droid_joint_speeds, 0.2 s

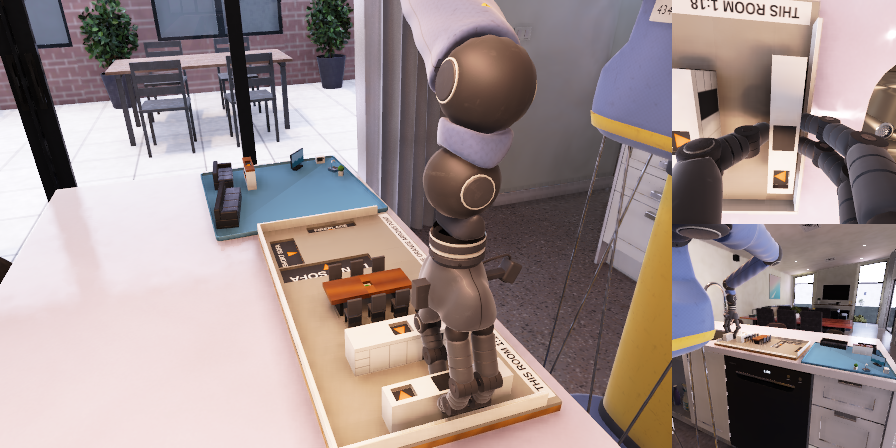R joints 96 -8 -113 76 -66 11 86, 740 282 66, 0 4 -100, 1 100 4, 27, tips 0 -25 176, 15 24 177, -15 24 178. Torso joints 845. Base. Camera 992 678 515, -25 -86 -45, -96 29 -3

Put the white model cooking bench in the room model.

[0.00, 0.00, 0.00, 0.00, 0.00, 0.00, 0.00, 0.92, 0.000, -0.049, 0.021, 0.000, 0.032, 0.014, 0.000, 0.034, 0.012, 0.000, 0.000, 0.000, 0.00]
